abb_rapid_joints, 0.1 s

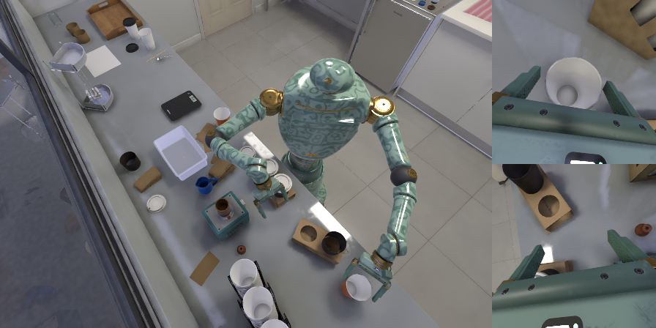R joints 80 52 -61 113 105 -87 38, 528 -170 181, 40 42 -82, 71 -71 -2, 110. L joints 86 21 -71 44 -112 51 -26, 782 174 131, 67 -37 -64, -49 -87 0, 110. Torso joints 330. Base. Camera 898 -186 1199, -48 -12 -87, -15 99 -5
T_ROB_R: MoveAbsJ [80.5,52.1,-60.9,112.8,105.1,-87.5,38.4], vmax, fine, tool0;
T_ROB_R: g_MoveTo 110.0;
T_ROB_L: MoveAbsJ [86.0,21.0,-70.7,43.9,-111.9,50.5,-26.1], vmax, fine, tool0;
T_ROB_L: g_MoveTo 109.6;
Set_torso [330.1];
Set_base [0.0,0.0,0.0];

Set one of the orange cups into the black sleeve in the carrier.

T_ROB_R: MoveAbsJ [80.5,52.0,-61.0,112.7,105.1,-87.6,38.4], vmax, fine, tool0;
T_ROB_L: MoveAbsJ [86.1,20.7,-70.7,43.4,-111.7,50.6,-26.5], vmax, fine, tool0;
T_ROB_L: g_MoveTo 87.6;
Set_base [-0.1,-0.1,0.0];
